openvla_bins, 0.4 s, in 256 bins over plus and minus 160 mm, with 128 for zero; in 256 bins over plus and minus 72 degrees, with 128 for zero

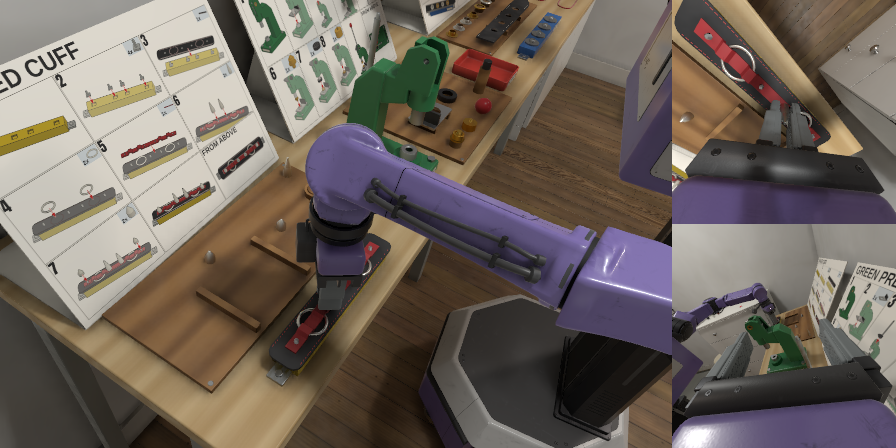R 124 -470 898, -44 66 -61, -89 -22 40, 94. L -8 88 650, -10 70 71, 10 71 -69, 14. Camera 574, 10 -70 -71

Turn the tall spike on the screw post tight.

128 128 128 128 128 128 255 128 128 128 128 128 128 78
